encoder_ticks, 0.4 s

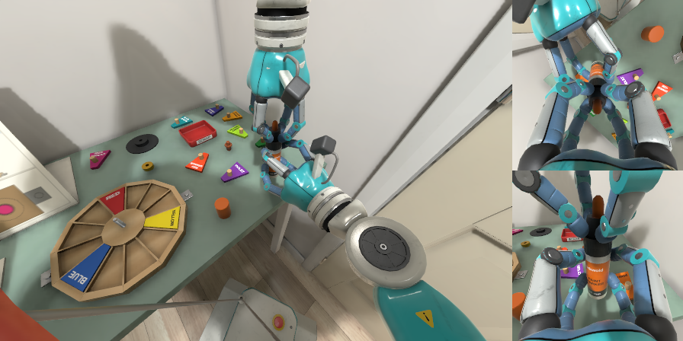R joints -5 -5 -36 92 -121 20 -112, 385 92 873, 61 78 -13, 51 -51 -70, 36, tips 0 -25 122, 25 0 122, 0 25 122, -26 0 122. L joints 77 39 -85 108 -100 75 -111, 388 97 928, 0 -3 -100, -96 29 -1, 17, tips 0 15 121, 15 0 122, 0 -16 122, -16 0 122. Torso joints 518. Base. Head 23 49. Camera 148 30 1109, 61 26 -75, 39 -92 0
1995,1995,1639,3097,666,2274,779,36,0,-25,122,25,0,122,0,25,122,-26,0,122,2925,2488,1084,3273,906,2901,780,17,0,15,121,15,0,122,0,-16,122,-16,0,122,518,0,0,2048,2309,2602

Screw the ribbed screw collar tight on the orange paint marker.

1994,1996,1638,3098,668,2271,777,22,0,-5,112,-8,6,101,3,-7,102,5,6,103,2924,2487,1084,3271,907,2901,780,41,0,27,123,27,0,123,0,-27,123,-27,0,123,518,0,0,2048,2308,2602
